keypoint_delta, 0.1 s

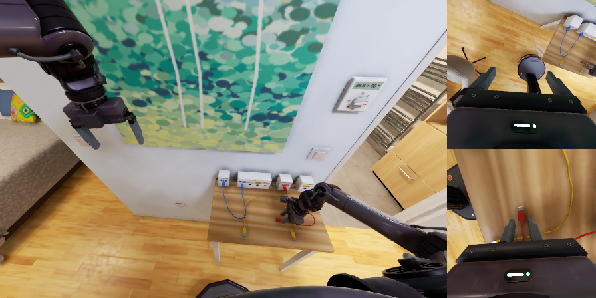R 303 776 308, -28 96 6, 20 0 98, 28. L -301 279 323, 0 100 0, 99 0 17, 110. Base. Camera 820, 0 69 72, 100 0 0

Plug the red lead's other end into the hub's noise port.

R494519502502500499500500499 L500500500500500501500500501 B500500500
